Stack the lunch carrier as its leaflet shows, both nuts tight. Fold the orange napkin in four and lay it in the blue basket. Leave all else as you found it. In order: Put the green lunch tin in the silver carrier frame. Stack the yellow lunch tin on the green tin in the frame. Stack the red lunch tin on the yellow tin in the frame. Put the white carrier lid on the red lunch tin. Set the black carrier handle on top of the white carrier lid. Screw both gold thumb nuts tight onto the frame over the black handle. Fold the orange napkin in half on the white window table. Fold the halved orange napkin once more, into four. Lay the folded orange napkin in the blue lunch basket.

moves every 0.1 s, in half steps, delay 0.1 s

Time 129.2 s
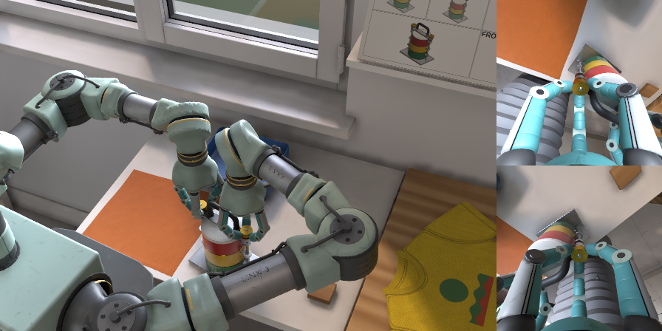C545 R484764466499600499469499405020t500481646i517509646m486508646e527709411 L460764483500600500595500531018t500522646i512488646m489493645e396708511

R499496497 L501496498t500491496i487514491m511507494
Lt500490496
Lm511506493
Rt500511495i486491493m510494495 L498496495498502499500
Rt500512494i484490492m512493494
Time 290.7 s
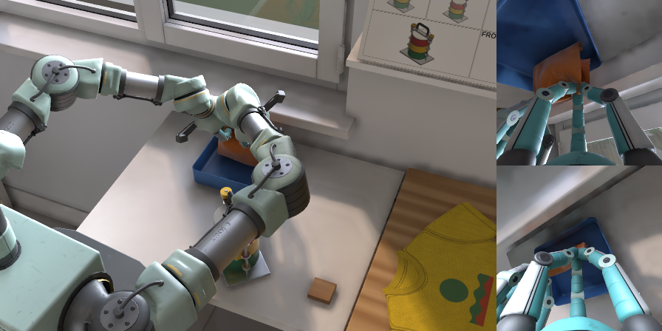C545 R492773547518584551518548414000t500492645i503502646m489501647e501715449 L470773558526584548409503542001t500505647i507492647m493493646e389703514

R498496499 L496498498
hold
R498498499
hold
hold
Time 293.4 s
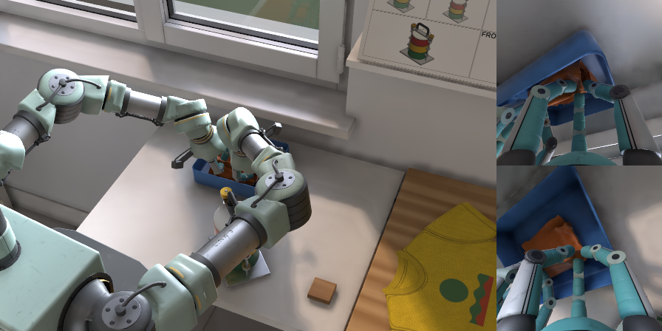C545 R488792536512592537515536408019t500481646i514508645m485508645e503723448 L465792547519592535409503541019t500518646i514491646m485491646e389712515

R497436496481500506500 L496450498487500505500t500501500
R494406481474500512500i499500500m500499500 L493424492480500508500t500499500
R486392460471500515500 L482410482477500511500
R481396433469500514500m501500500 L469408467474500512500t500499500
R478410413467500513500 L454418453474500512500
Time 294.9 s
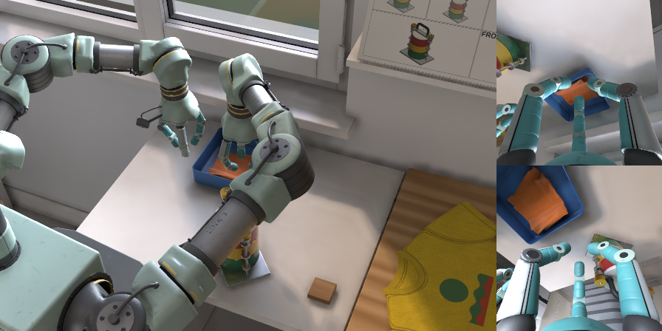C545 R482761515497600501512502401031t500476647i520512646m480512646e502699445 L449761530504600498408504540030t500523646i520489647m480488646e378692516

hold
hold
hold
hold
hold
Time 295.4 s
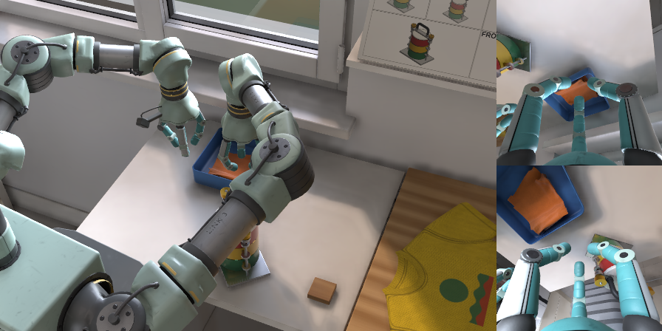C545 R482761515497600501512502401031t500476647i520512646m480512646e502699445 L448761530504600498408504540030t500523646i520489647m480488646e378692515

done
